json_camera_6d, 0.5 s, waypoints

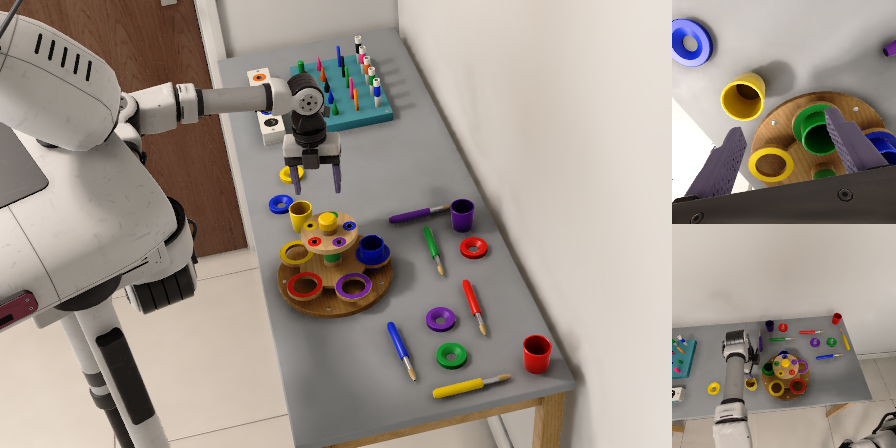R -38 -77 1901, 10 77 63, 99 -4 -11, 72. Base. Camera 1334, -10 -74 -67
{"arm": {"position": [-0.038, -0.077, 1.901], "rotation": [0.065, -0.638, 0.767, 0.993, -0.036, -0.115], "gripper": 0.072}, "base": [0.000, 0.000, 0.000]}

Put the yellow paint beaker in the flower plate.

{"arm": {"position": [-0.081, -0.058, 1.932], "rotation": [-0.201, -0.642, 0.740, 0.974, -0.209, 0.084], "gripper": 0.072}, "base": [0.000, 0.000, 0.000]}
